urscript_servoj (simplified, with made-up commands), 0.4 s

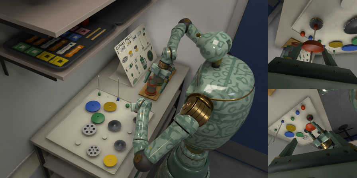R joints 108 34 -100 134 98 -65 51, 339 -9 257, 17 47 -87, -95 32 -1, 110. L joints 33 44 -53 131 65 -77 32, 382 72 122, 36 -56 -75, 84 54 0, 70. Torso joints 393. Base. Camera 5 1010 1165, 30 -68 -66, -89 -46 6
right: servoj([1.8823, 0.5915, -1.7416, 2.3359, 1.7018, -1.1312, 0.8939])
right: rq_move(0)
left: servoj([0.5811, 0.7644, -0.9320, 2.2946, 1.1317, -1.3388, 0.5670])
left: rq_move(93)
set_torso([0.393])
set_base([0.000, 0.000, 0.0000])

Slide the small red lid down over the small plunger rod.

right: servoj([1.8832, 0.5915, -1.7411, 2.3362, 1.7027, -1.1314, 0.8942])
left: servoj([0.4583, 0.7365, -0.9471, 2.1786, 0.9883, -1.1906, 0.4259])
left: rq_move(107)
set_base([0.000, 0.000, 0.0001])
